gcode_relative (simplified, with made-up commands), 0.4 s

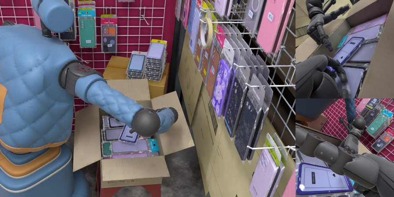R 418 -336 602, 3 28 -96, 10 95 28, 44, tips 125 10 37, 29 101 125, 6 41 65, -13 37 59. L 402 -178 555, 1 -13 -99, -23 97 -12, 4, tips 18 -32 106, 25 -61 108, 6 -44 69, -13 -41 61. Camera -500 -1155 1684, 61 52 -60, 68 -73 6

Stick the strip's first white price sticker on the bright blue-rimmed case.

T1 G91 G1 X0.0 Y0.0 Z0.0 A0.0 B0.0 C0.0 S44.4
T2 G91 G1 X-0.1 Y-0.2 Z4.3 A0.0 B0.0 C0.0 S2.0
T2 M100 (thumb) 0.0 -2.3 0.2
T2 M100 (index) -0.1 1.1 0.0
